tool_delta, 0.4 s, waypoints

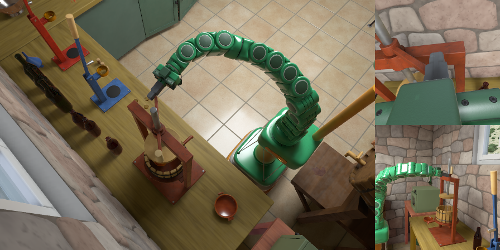R -139 846 485, -60 17 -78, -79 0 61, 0. Camera 2294, 0 92 40, 100 0 0

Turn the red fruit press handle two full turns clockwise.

R494435468495500500500
